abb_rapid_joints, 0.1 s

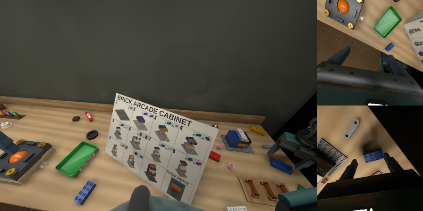R joints 115 109 -122 102 -100 84 -138, 272 -570 899, 0 0 -100, -73 -69 0, 78. L joints 144 88 -120 120 104 -109 33, 321 399 1102, 1 -1 -100, 0 -100 1, 110. Torso joints 413. Base. Camera 116 -12 1355, 80 -11 -59, -14 -99 0
T_ROB_R: MoveAbsJ [115.1,109.4,-121.6,102.1,-99.5,84.0,-137.9], vmax, fine, tool0;
T_ROB_R: g_MoveTo 77.7;
T_ROB_L: MoveAbsJ [144.2,88.3,-120.1,119.6,103.8,-109.2,33.4], vmax, fine, tool0;
T_ROB_L: g_MoveTo 110.0;
Set_torso [412.5];
Set_base [0.0,0.0,0.0];

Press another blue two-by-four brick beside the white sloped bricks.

T_ROB_R: MoveAbsJ [115.0,109.4,-121.7,102.1,-99.6,83.8,-137.8], vmax, fine, tool0;
